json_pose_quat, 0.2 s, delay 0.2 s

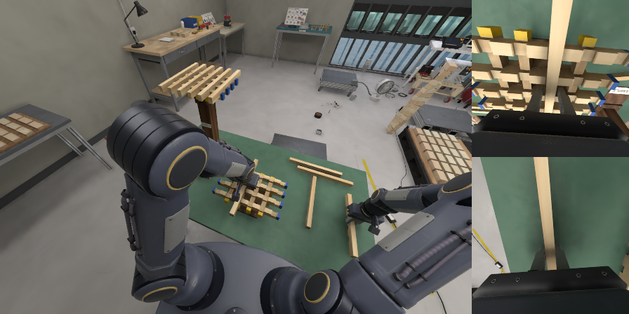R 395 -462 23, 0 1 -100, 16 99 1, 17. L 411 43 168, 30 -6 -95, 21 98 0, 30. Base. Camera 49 13 771, 64 13 -76, 20 -98 0
{"right": {"position": [0.395, -0.462, 0.023], "rotation": [0.000, 0.082, 0.997, 0.003], "gripper": 0.017}, "left": {"position": [0.411, 0.043, 0.168], "rotation": [0.155, 0.106, 0.982, -0.015], "gripper": 0.030}, "base": [0.000, 0.000, 0.000]}

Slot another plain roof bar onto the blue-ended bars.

{"right": {"position": [0.395, -0.422, 0.087], "rotation": [0.001, 0.085, 0.996, 0.003], "gripper": 0.000}, "left": {"position": [0.393, 0.089, 0.207], "rotation": [0.131, 0.123, 0.984, -0.015]}}
